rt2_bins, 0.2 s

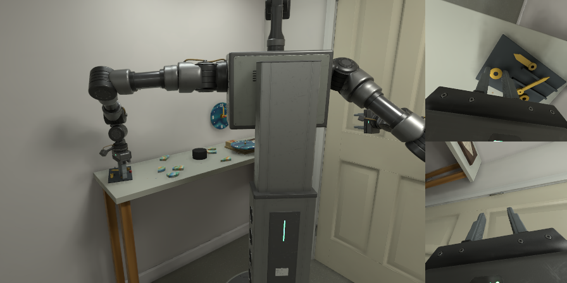R 310 -480 234, 97 16 -17, 17 3 99, 48. L 213 666 19, 0 0 -100, 79 61 0, 25. Base. Camera -994 247 504, 96 -1 -26, -1 -100 -2

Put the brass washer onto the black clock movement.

0 128 128 128 128 128 128 144 128 127 148 128 128 128 199 128 128 128
